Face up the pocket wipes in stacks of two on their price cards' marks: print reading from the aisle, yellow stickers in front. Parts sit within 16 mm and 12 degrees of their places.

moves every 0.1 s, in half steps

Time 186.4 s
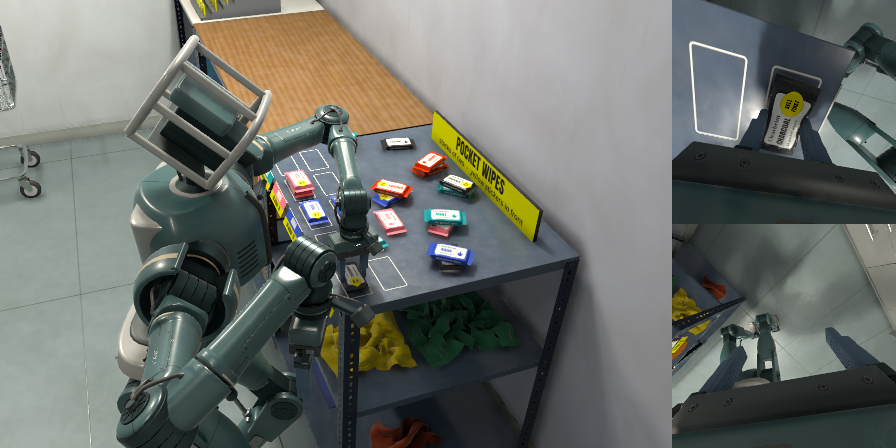C537 R496711436500600500487500401110e448689387 L513770560500600499407500462043e499705633

L500500500500500500530
L500498500
hold
L500494500
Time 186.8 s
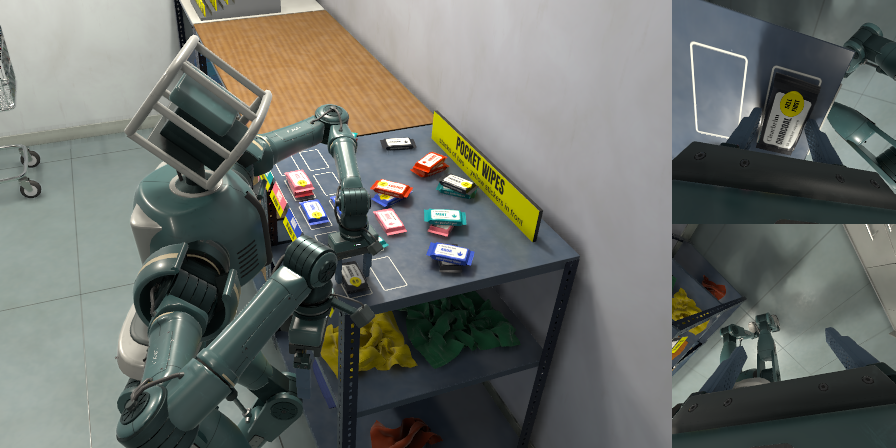C537 R496711436500600500487500401110e448689387 L513770560500600499407500462066e499704633

L500480500
L504460502500498500500
L527440508500488500500e496466502
L557432514500476500500
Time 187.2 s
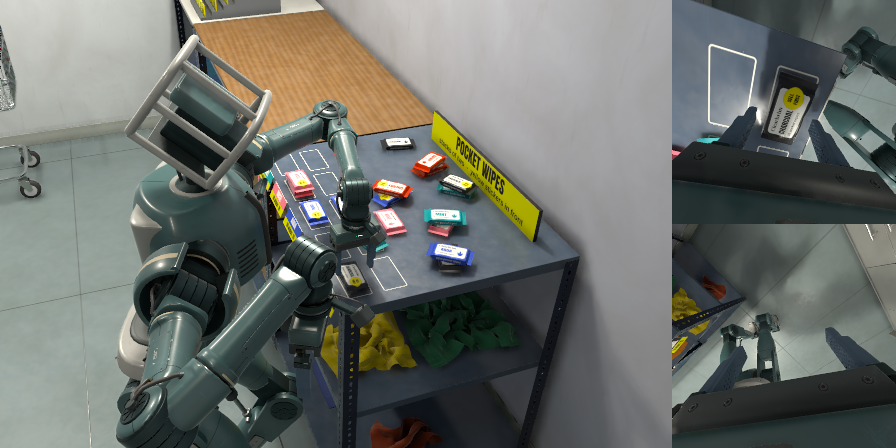C537 R496711436500600500487500401110e448689387 L516761561500600499409500459073e498700634

L590452526502462500500
L614480535502452500500
L629494538500448500500
L631498540500446500500
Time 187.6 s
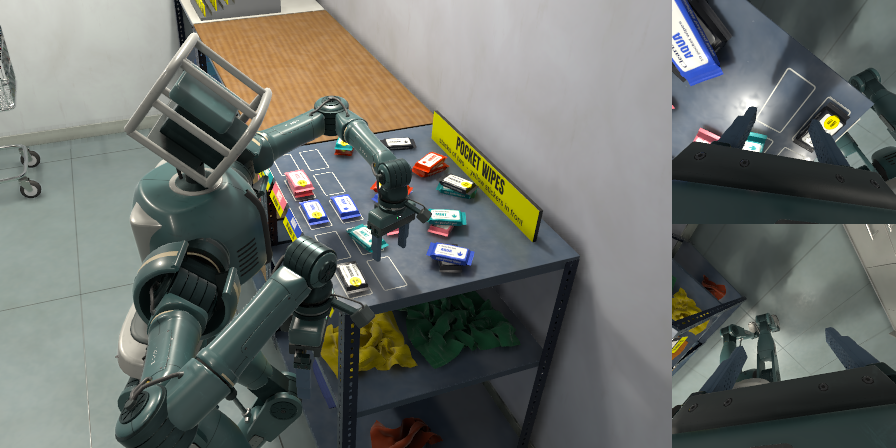C537 R496711436500600500487500401110e448689387 L539755568500600500428500431073e500698632

L629500540500446498500
L627502540502448498500e531496460
L615504537502452498500e535496454
L596502528502460498500
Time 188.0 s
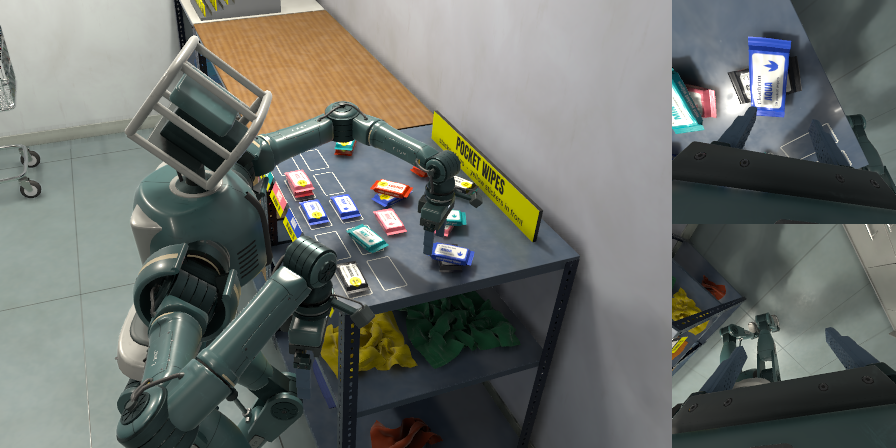C537 R496711436500600500487500401110e448689387 L565755576499600500459499409073e507698623

L559506518502476498500
L525510508
hold
hold
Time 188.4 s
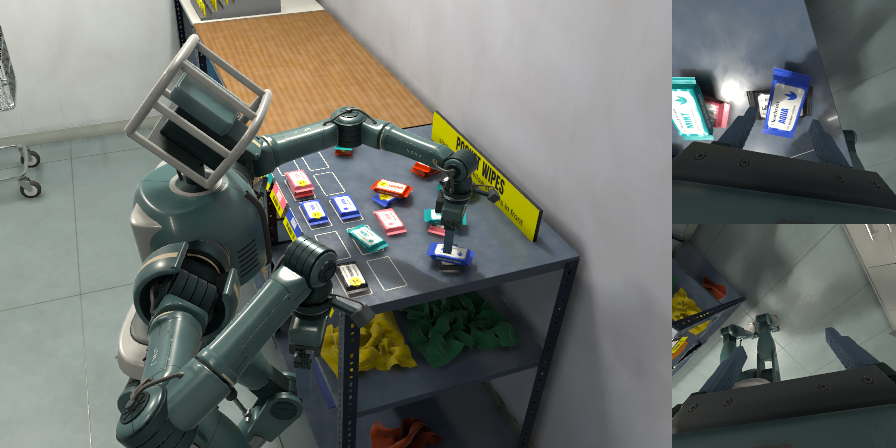C537 R496711436500600500487500401110e448689387 L573756578500600500469500405073e510698618

hold
L504530502
L506554504
L506552504
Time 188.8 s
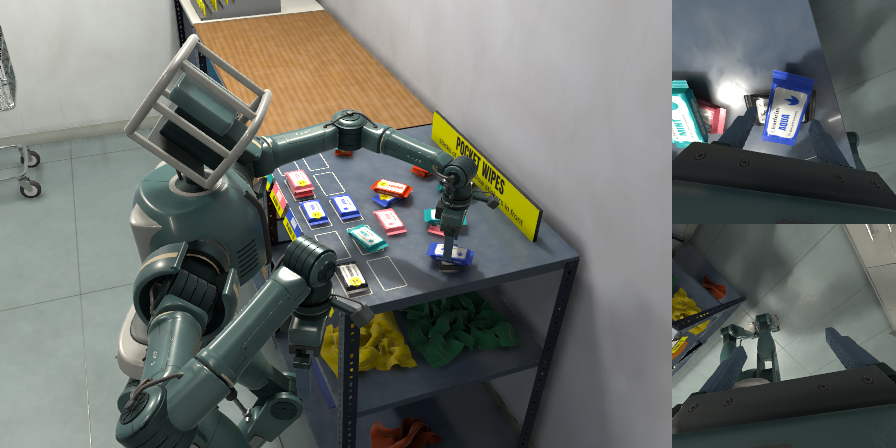C537 R496711436500600500487500401110e448689387 L574760579500600501469500405073e511701618

L502530502498498498500
L500512500
L500504500500500500500
hold
